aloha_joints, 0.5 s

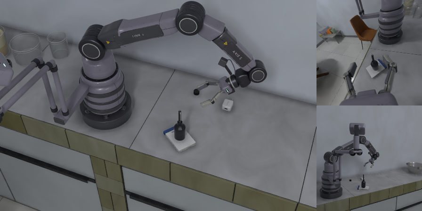R joints -9 61 73 -18 106 -14, 389 2 221, -78 -42 -46, -47 88 0, 70. Camera 698 -1028 1290, -29 63 -72, 92 39 -3
[-0.155, 1.069, 1.279, -0.311, 1.851, -0.247, 0.76]

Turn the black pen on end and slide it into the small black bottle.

done
